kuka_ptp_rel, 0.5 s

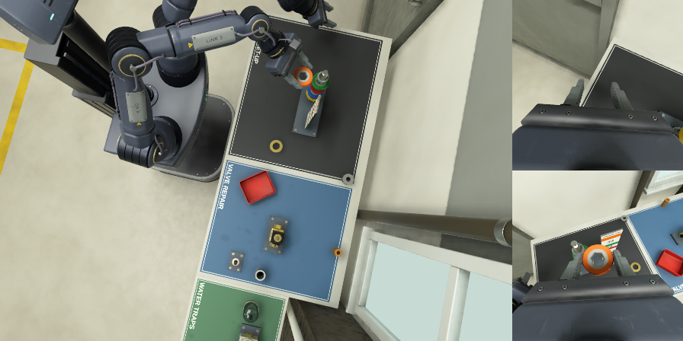R joints -85 53 -55 77 -14 54 62, 501 107 293, 69 -18 -70, -25 -97 0, 57. L joints 30 23 16 107 -99 22 85, 560 406 126, 65 27 -71, 38 -92 0, 50. Torso joints 464. Base. Camera 451 -285 1252, -2 9 -100, 97 23 0

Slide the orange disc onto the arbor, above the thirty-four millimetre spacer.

R: PTP_REL {A1 11.88, A2 12.19, A3 2.57, A4 -23.40, A5 3.76, A6 11.91, A7 2.79}
R: GRIP(50.8)
L: PTP_REL {A1 0.98, A2 1.09, A3 -0.59, A4 -0.82, A5 -2.07, A6 -1.05, A7 1.26}
